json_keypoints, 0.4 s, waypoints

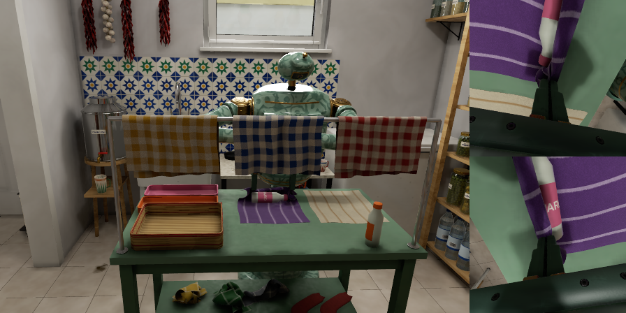R 388 -199 69, 0 -1 -100, 100 0 0, 2. L 388 -39 70, -1 1 -100, -100 0 1, 2. Base. Camera 1637 -348 596, -95 5 -30, 5 100 2
{"right": {"points": [388.1, -197.7, 189.4, 376.8, -198.6, 69.5, 398.4, -198.6, 69.4]}, "left": {"points": [388.2, -39.6, 189.9, 376.7, -38.9, 70.0, 398.4, -38.9, 69.9]}, "base": [0.0, 0.0, 0.000]}

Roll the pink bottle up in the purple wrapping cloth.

{"right": {"points": [405.7, -198.5, 188.2, 394.1, -199.5, 68.3, 416.8, -199.5, 68.2]}, "left": {"points": [406.5, -39.2, 188.8, 394.4, -38.6, 68.8, 417.8, -38.6, 68.7]}}
